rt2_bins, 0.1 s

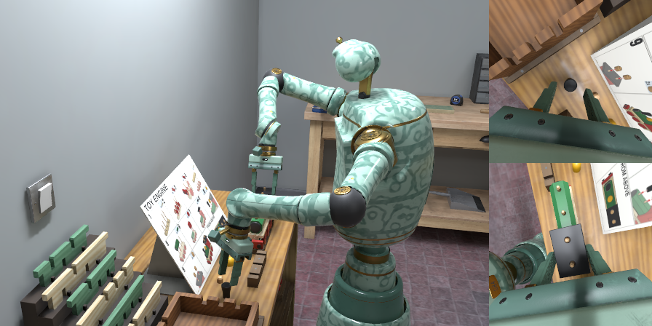R 388 22 147, 4 33 -94, 99 -13 0, 57. L 471 426 67, 17 12 -98, 59 -80 1, 52. Base. Camera 353 1618 843, 6 -93 -35, -100 -7 1

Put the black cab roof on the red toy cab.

0 127 127 130 128 128 128 93 128 128 120 128 128 128 135 128 128 128
